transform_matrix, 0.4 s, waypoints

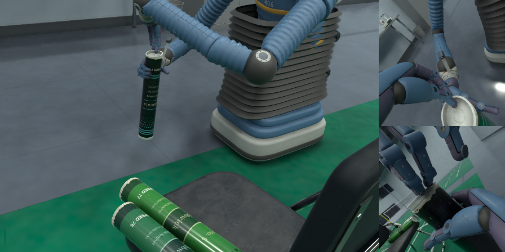R 691 -11 498, 17 98 1, 98 -17 4, 58, tips 10 8 146, 22 83 141, 6 80 142, -10 86 138. L 681 -63 573, -5 3 -100, 58 82 0, 2, tips 20 -33 145, 23 -49 138, 6 -49 136, -10 -112 138. Camera 1385 1251 1080, -49 -71 -50, -84 53 7
right matrix: -0.045 0.984 0.173 0.691 -0.007 -0.173 0.985 -0.011 0.999 0.043 0.014 0.498; gripper: 0.058; thumb: 0.010 0.008 0.146; index: 0.022 0.083 0.141; middle: 0.006 0.080 0.142; ring: -0.010 0.086 0.138
left matrix: -0.815 0.578 -0.047 0.681 0.577 0.816 0.034 -0.063 0.058 0.001 -0.998 0.573; gripper: 0.002; thumb: 0.020 -0.033 0.145; index: 0.023 -0.049 0.138; middle: 0.006 -0.049 0.136; ring: -0.010 -0.112 0.138

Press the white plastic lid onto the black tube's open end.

right matrix: -0.045 0.984 0.173 0.691 -0.004 -0.173 0.985 -0.010 0.999 0.043 0.011 0.498; gripper: 0.044; thumb: 0.012 0.026 0.147; index: 0.022 0.067 0.139; middle: 0.006 0.075 0.141; ring: -0.010 0.082 0.137
left matrix: -0.815 0.578 -0.034 0.681 0.577 0.816 0.036 -0.063 0.049 0.010 -0.999 0.573; gripper: 0.000; thumb: 0.021 -0.036 0.145; index: 0.021 -0.040 0.133; middle: 0.005 -0.042 0.131
